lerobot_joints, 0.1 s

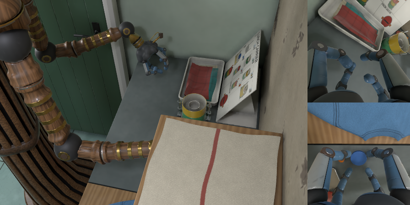R joints 79 14 -56 94 12 -102 -126, 526 -518 850, 0 0 -100, -27 96 0, 70, tips 0 -45 178, 44 0 179, 0 45 178, -45 0 179. L joints -30 -5 27 106 27 -68 138, 651 114 906, 52 -42 -74, 53 -52 67, 27, tips 0 20 172, 34 0 132, 0 -27 179, -34 0 132. Torso joints 541. Base. Camera 323 -1169 2155, 13 65 -75, 96 -27 -6
{"right_j1.pos": 78.6, "right_j2.pos": 14.1, "right_j3.pos": -56.2, "right_j4.pos": 94.0, "right_j5.pos": 11.9, "right_j6.pos": -101.5, "right_j7.pos": -126.2, "right_grip.pos": 36, "right_thumb_x.pos": 0.0, "right_thumb_y.pos": -44.6, "right_thumb_z.pos": 178.2, "right_index_x.pos": 44.4, "right_index_y.pos": 0.1, "right_index_z.pos": 178.7, "right_middle_x.pos": -0.3, "right_middle_y.pos": 45.1, "right_middle_z.pos": 178.4, "right_ring_x.pos": -44.8, "right_ring_y.pos": -0.1, "right_ring_z.pos": 178.7, "left_j1.pos": -30.1, "left_j2.pos": -4.8, "left_j3.pos": 27.1, "left_j4.pos": 106.5, "left_j5.pos": 27.0, "left_j6.pos": -67.5, "left_j7.pos": 137.9, "left_grip.pos": 14, "left_thumb_x.pos": 0.0, "left_thumb_y.pos": 19.9, "left_thumb_z.pos": 171.6, "left_index_x.pos": 34.3, "left_index_y.pos": -0.1, "left_index_z.pos": 131.8, "left_middle_x.pos": 0.0, "left_middle_y.pos": -27.0, "left_middle_z.pos": 179.2, "left_ring_x.pos": -34.2, "left_ring_y.pos": 0.0, "left_ring_z.pos": 131.8, "t1.pos": 540.9, "forward.pos": 0.0, "left.pos": 0.0, "turn_left.pos": 0.0}

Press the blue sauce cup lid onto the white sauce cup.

{"right_j1.pos": 78.5, "right_j2.pos": 13.8, "right_j3.pos": -56.1, "right_j4.pos": 92.7, "right_j5.pos": 11.6, "right_j6.pos": -100.0, "right_j7.pos": -126.4, "right_grip.pos": 36, "right_thumb_x.pos": 0.0, "right_thumb_y.pos": -44.7, "right_thumb_z.pos": 178.2, "right_index_x.pos": 44.6, "right_index_y.pos": 0.1, "right_index_z.pos": 178.7, "right_middle_x.pos": -0.3, "right_middle_y.pos": 45.2, "right_middle_z.pos": 178.3, "right_ring_x.pos": -44.4, "right_ring_y.pos": -0.1, "right_ring_z.pos": 178.6, "left_j1.pos": -30.1, "left_j2.pos": -4.8, "left_j3.pos": 27.1, "left_j4.pos": 106.5, "left_j5.pos": 27.0, "left_j6.pos": -67.5, "left_j7.pos": 137.9, "left_grip.pos": 14, "left_thumb_x.pos": 0.0, "left_thumb_y.pos": 20.0, "left_thumb_z.pos": 171.3, "left_index_x.pos": 34.4, "left_index_y.pos": -0.1, "left_index_z.pos": 131.8, "left_middle_x.pos": 0.2, "left_middle_y.pos": -27.0, "left_middle_z.pos": 179.7, "left_ring_x.pos": -34.6, "left_ring_y.pos": 0.0, "left_ring_z.pos": 132.5, "t1.pos": 540.9, "forward.pos": -0.1, "left.pos": -0.1, "turn_left.pos": 0.0}
